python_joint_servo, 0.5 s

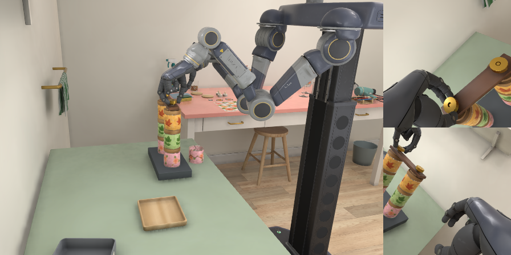R joints -12 22 55 119 39 -100 -50, 465 -269 1045, 39 18 -90, 83 36 43, 40, tips 15 19 124, 24 74 125, 6 74 125, -10 40 66, -22 39 59. L joints -27 50 14 87 -14 -98 -1, 581 57 1073, 0 1 -100, -99 14 0, 22, tips 16 -28 124, 23 -66 125, 6 -64 125, -10 -40 60, -21 -40 54. Torso joints 642. Base. Camera 838 1118 1344, -28 -91 -32, -96 28 3
right.servo_j([-0.209, 0.380, 0.953, 2.071, 0.687, -1.737, -0.879])
right.gripper.move(0.040)
right.move_thumb(0.015, 0.019, 0.124)
right.move_index(0.024, 0.074, 0.125)
right.move_middle(0.006, 0.074, 0.125)
right.move_ring(-0.010, 0.040, 0.066)
right.move_little(-0.022, 0.039, 0.059)
left.servo_j([-0.467, 0.873, 0.237, 1.520, -0.253, -1.719, -0.017])
left.gripper.move(0.022)
left.move_thumb(0.016, -0.028, 0.124)
left.move_index(0.023, -0.066, 0.125)
left.move_middle(0.006, -0.064, 0.125)
left.move_ring(-0.010, -0.040, 0.060)
left.move_little(-0.021, -0.040, 0.054)
torso.move(0.642)
base.move(0.000, 0.000, 0.000)

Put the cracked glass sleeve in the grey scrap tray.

right.servo_j([-0.209, 0.378, 0.955, 2.075, 0.690, -1.739, -0.878])
right.move_little(-0.021, 0.039, 0.059)
left.servo_j([-0.226, 1.037, 0.255, 1.182, 0.391, -1.907, -0.982])
left.gripper.move(0.007)
left.move_thumb(0.016, -0.038, 0.121)
left.move_index(0.023, -0.060, 0.123)
left.move_middle(0.006, -0.059, 0.123)
left.move_ring(-0.010, -0.041, 0.057)
left.move_little(-0.021, -0.041, 0.051)
